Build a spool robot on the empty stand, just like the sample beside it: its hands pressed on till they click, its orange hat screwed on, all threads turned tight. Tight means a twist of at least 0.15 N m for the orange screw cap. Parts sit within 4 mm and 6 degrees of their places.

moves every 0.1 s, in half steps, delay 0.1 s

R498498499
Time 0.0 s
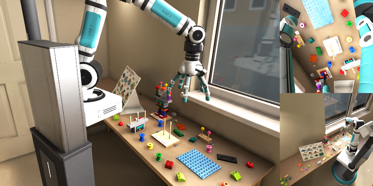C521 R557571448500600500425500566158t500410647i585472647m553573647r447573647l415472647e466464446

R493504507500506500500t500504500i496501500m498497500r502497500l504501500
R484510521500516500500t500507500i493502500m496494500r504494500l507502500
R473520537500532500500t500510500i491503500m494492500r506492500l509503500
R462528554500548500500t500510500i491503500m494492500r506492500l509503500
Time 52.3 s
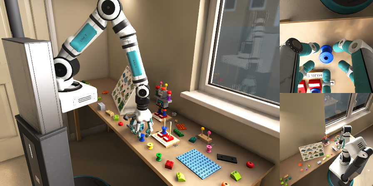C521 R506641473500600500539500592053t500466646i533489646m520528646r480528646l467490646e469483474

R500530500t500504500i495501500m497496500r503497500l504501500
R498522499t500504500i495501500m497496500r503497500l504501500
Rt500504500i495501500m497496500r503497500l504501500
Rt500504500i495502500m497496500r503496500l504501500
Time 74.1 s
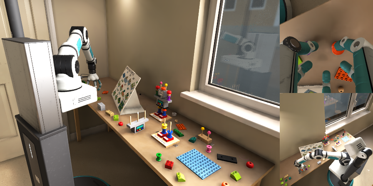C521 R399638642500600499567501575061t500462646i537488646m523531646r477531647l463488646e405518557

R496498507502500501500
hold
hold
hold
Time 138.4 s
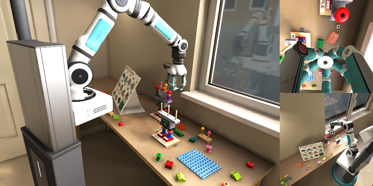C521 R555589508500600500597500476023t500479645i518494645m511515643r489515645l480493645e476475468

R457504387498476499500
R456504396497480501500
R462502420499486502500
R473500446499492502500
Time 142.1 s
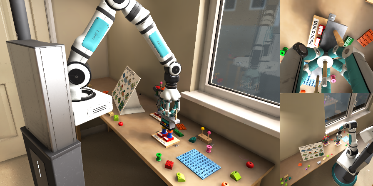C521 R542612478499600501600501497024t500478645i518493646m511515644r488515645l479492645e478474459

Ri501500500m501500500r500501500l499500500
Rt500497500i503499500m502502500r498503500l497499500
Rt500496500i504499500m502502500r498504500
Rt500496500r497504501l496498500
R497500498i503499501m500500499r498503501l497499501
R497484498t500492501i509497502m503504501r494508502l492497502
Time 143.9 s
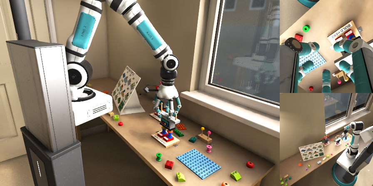C521 R534600454499600501583500556056t500464646i534489647m521529646r479529646l466489646e463466448

R477554437498430499500
R482564445498430499500
R483574453500432500500
R487582465500436500500
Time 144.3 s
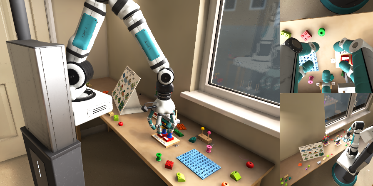C521 R529614438500600500537500593056t500464646i534489647m521529646r479529646l466489646e470469443

R491586477498442499500
R495574489498456499500
R498554496498472499500
R498530499498486499500
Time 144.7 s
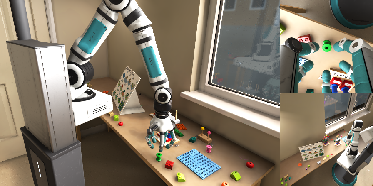C521 R527632433499600501495499600056t500464646i534489647m521529646r479529646l466489646e484477439

R499510502
hold
hold
R497506501t500501500i499500500
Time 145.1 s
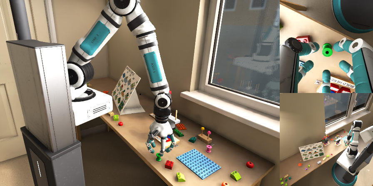C521 R527636433500600500489500599056t500464646i534489647m521529646r479529646l466489646e488480439

R496516502t500504500i496502500m498497500r502497500l503501500
R498524503t500505500i495502500m497497500
R499528502t500505500m497497500r502496500l504502500
R497532501t500505500i495501500m497496500r502496500l504502500
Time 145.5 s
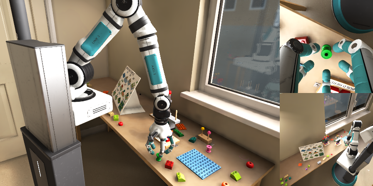C521 R527639433500600500489500599051t500468646i531490647m520527646r480527646l468489646e490482439

R500536500501498498500t500505500i495501500r503497500
R497530501t500505500i495501500m498496500r503497500l504501500
R497520501t500505500i495502500m497496500r503497500l504501500
R498510499t500505500i495502500m497496500r502496500
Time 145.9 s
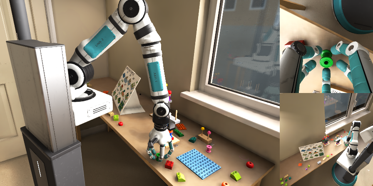C521 R526647433500600500488500599040t500474646i526491647m517524646r483524646l472491646e496487438

Rt500505500i495502500m497496500r502496500l504501500
Rt500505500i495502500m497496500r503496500l504501500
Rt500505500i495502500m497496500r503496500l504501500
Rt500505500i495502500m497496500r503496500l504502500
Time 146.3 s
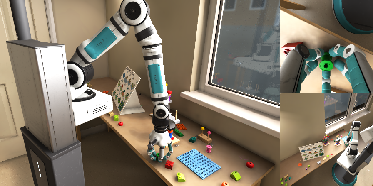C521 R526648433500600500488500599029t500480647i521493647m514519647r486519646l476492646e497488437

Rt500505500i495502500m497496500r503496500l504502500
Rt500505500i494502500m497496500r503496500l504502500
Rt500505500i494502500m497496500r503496500l504501500
Rt500505500i494502499m497496500r503496500l504501500
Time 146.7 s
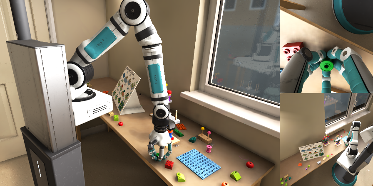C521 R526648433500600500488500599018t500486647i515495647m511515647r489515647l480494646e497488437

Rt500500499i498500499m499499500r501500500l504501500
Rt500499499r500500499l505501500
Rl505501500
Rl503501500
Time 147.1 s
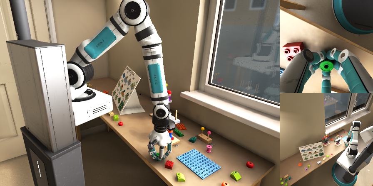C521 R526648433500600500488500599016t500487647i513496647m510513648r489515647l485495647e497488437

Rt500506497i490503495m494491495r506492495l508503495
R499496502t500511494i483506490m489485490r511486491l514505490
R499478502t500511494i483506490m489485490r511485491l515505490
R497454508500502500500i484506490r510487491
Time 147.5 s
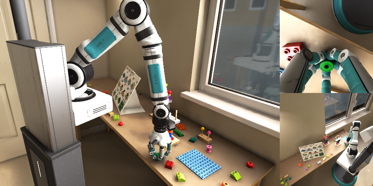C521 R526648433500600500488500599013t500488646i512496647m509512647r490513646l487495646e497488437

R494428527500504500500l514505491
R492412552500504500500m489487490
R489408574500504500500t500511494i483506489r511486491l515505491
R487412588500506500500t500512493i481507487m487484488r512484489l517506489
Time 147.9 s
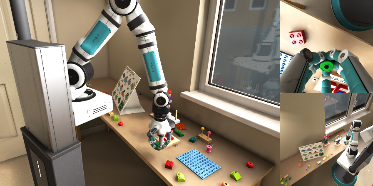C521 R526634439501600500490500600012t500488646i511496647m509511647r490513646l487495646e485477443

R488414593502508501500t500514492i479508485m486483486r513483487l519506487
R493416594502508501500t500514491i478508484m485482484r514482485l520506486
R497416594502508501500m486482485
R503416593502508501500l519506487
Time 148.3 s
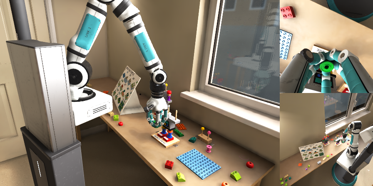C521 R524615459501600500495500600012t500489646i511496646m509511647r490512646l487495646e467468451

R513416593502506501500
R525418589502506501500
R539428579502506501500
R548444565502504501500
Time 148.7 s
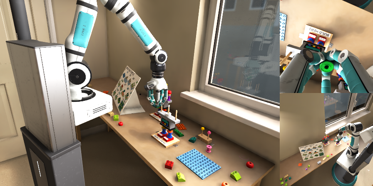C521 R526596479501600499501501600011t500489646i511496646m509511646r490512646l487495646e456464454

R539474546
R524500528502502501500
R511506512
hold
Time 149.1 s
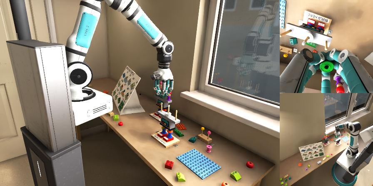C521 R534590491500600500503500600011t500489646i511496646m509511646r490512646l487495646e460466458

hold
hold
R497506493
R493512488
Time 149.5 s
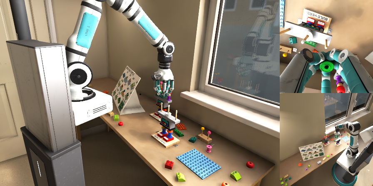C521 R534590491500600500503500600011t500489646i511496646m509511646r490512646l487495646e460466458

R493518488502500501500m485483485l518506488
R494520491
R497520493
R498516496
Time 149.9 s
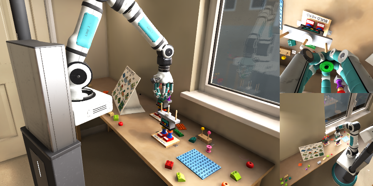C521 R533594489500600501503499600011t500489646i511496646m508511646r490512646l487495646e461466458

R498512496
R499508497
R498508499
R498508499
